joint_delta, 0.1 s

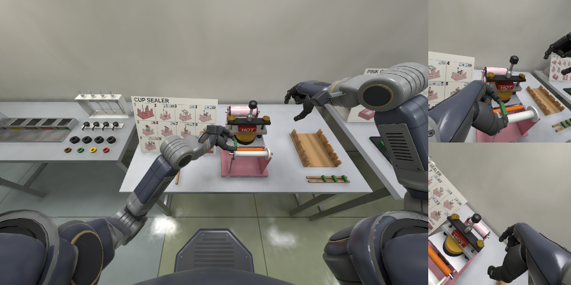R joints 69 74 -55 112 68 -79 17, 503 -267 1096, 24 6 -97, 94 25 25, 38, tips 15 10 124, 15 83 125, 6 44 74, -10 40 66, -21 39 60. L joints 24 25 -59 119 22 -69 68, 436 -71 988, 2 -77 -63, -100 -1 -2, 16, tips 15 -26 124, 15 -69 126, 7 -45 65, -10 -43 57, -21 -41 52. Torso joints 559. Base. Head 0 52. Camera 111 2 1413, 61 0 -79, 0 -100 0

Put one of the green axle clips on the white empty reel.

R503498501501502501498499t500500500i500500500m500500500r500500500l500500500 L497501499500497499503485t501493498i501508498m500500499r500500499l500500500 B503505502 E499500
